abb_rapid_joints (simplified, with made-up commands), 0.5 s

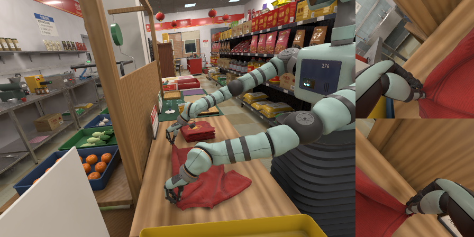R joints 68 17 -52 37 46 -52 55, 710 -123 884, 12 -1 -99, 99 0 12, 0, tips 14 35 106, 19 45 106, 3 41 105. L joints 66 21 -45 25 58 -46 30, 704 219 848, 2 0 -100, -100 0 -2, 0, tips 13 -30 106, 19 -42 105, 3 -43 106. Torso joints 298. Base. Camera 664 670 1333, 0 -93 -37, -99 4 -10
T_ROB_R: MoveAbsJ [68.3,17.3,-52.0,36.7,45.8,-51.6,55.4], v10, fine, tool0;
T_ROB_R: g_MoveTo 0.0;
T_ROB_R: Set_thumb [14.0,35.0,105.7];
T_ROB_R: Set_index [18.7,45.1,106.4];
T_ROB_R: Set_middle [3.3,41.4,105.3];
T_ROB_L: MoveAbsJ [66.2,20.6,-44.7,24.8,58.1,-45.7,30.0], v10, fine, tool0;
T_ROB_L: g_MoveTo 0.0;
T_ROB_L: Set_thumb [13.1,-29.7,106.0];
T_ROB_L: Set_index [19.2,-41.9,105.5];
T_ROB_L: Set_middle [2.8,-42.7,106.0];
Set_torso [298.3];
Set_base [0.0,0.0,0.0];

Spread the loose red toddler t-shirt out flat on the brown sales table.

T_ROB_R: MoveAbsJ [64.4,19.3,-51.2,44.3,47.6,-58.4,58.3], v80, fine, tool0;
T_ROB_R: Set_thumb [19.7,81.7,74.3];
T_ROB_R: Set_index [13.6,12.5,86.2];
T_ROB_R: Set_middle [4.5,26.4,95.3];
T_ROB_L: MoveAbsJ [68.0,17.8,-44.3,17.0,58.9,-39.8,24.0], v80, fine, tool0;
T_ROB_L: Set_thumb [15.0,-55.3,95.8];
T_ROB_L: Set_index [15.5,-27.5,98.9];
T_ROB_L: Set_middle [3.8,-35.0,102.0];
Set_base [0.0,-0.1,0.0];
